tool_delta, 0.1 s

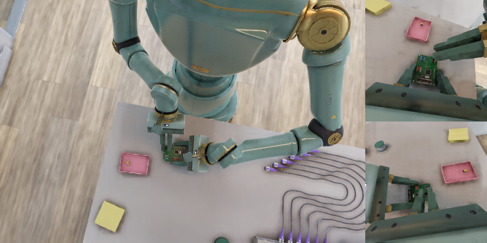R -51 886 78, -4 72 -69, -100 1 6, 9. L -14 923 58, -70 72 4, 7 1 100, 54. Camera 943, 0 98 18, 100 0 0

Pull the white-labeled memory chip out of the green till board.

R504506501500500500491 L500501500500500500526
